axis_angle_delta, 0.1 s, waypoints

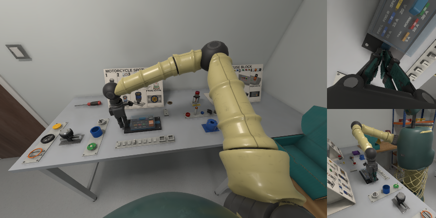R 658 42 34, -1 -1 -100, -100 0 1, 8. Base. Head -20 39. Camera 130 -30 534, 73 -27 -63, -34 -94 0

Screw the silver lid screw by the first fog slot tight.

position: 0.8 -0.3 -0.2; rotation: 0.01 -0.02 -1.00 26.5; gripper: 0.0
base: -0.1 0.0 0.0
head: 0.6 -0.1
